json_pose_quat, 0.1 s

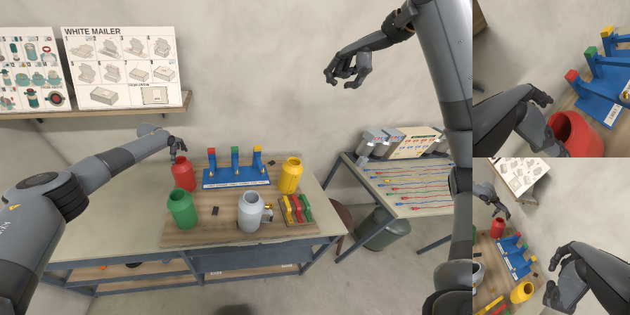R 587 -346 642, 0 -1 -100, 91 41 -1, 7, tips 17 30 107, 25 63 109, 6 44 75, -13 40 66. L 783 229 261, 0 0 -100, -95 31 0, 91, tips 17 7 123, 28 -99 126, 6 -101 124, -17 -101 121. Base. Head -5 41. Camera 135 -8 794, 75 -6 -66, -9 -100 0
{"right": {"position": [0.587, -0.346, 0.642], "rotation": [0.001, 0.542, 0.840, -0.004], "gripper": 0.007, "thumb": [0.017, 0.030, 0.107], "index": [0.025, 0.063, 0.109], "middle": [0.006, 0.044, 0.075], "ring": [-0.013, 0.040, 0.066]}, "left": {"position": [0.783, 0.229, 0.261], "rotation": [0.001, -0.585, 0.811, 0.000], "gripper": 0.091, "thumb": [0.017, 0.007, 0.123], "index": [0.028, -0.099, 0.126], "middle": [0.006, -0.101, 0.124], "ring": [-0.017, -0.101, 0.121]}, "base": [0.000, 0.000, 0.000], "head": [-0.086, 0.721]}

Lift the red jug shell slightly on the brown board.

{"right": {"position": [0.587, -0.345, 0.642], "thumb": [0.018, 0.029, 0.108], "index": [0.026, 0.064, 0.109], "middle": [0.006, 0.044, 0.074]}, "left": {"position": [0.783, 0.229, 0.255], "rotation": [0.000, -0.589, 0.808, 0.000], "thumb": [0.016, 0.007, 0.123], "index": [0.028, -0.104, 0.124], "middle": [0.006, -0.102, 0.124], "ring": [-0.018, -0.101, 0.121]}, "head": [-0.085, 0.721]}
